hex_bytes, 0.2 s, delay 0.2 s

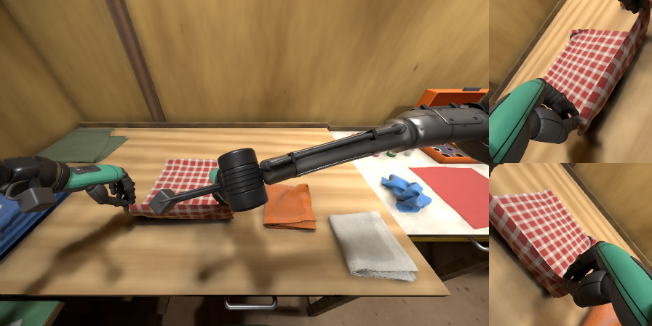R -53 341 239, -1 100 3, -33 -4 94, 0, tips 15 48 120, 19 58 125, 3 56 124, -12 52 122, -27 54 109. L -300 343 240, 0 100 -1, -49 -1 -87, 0, tips 16 -46 122, 21 -58 127, 3 -52 124, -13 -47 121, -27 -50 109. Base. Head 0 32. Camera 1261, 0 66 75, 100 0 0

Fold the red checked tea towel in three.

7D78638648047EE888FFF8008008008008008008008008008008008008008008007D478C8567F4807756FFF800800800800800800800800800800800800800800800800800800800800
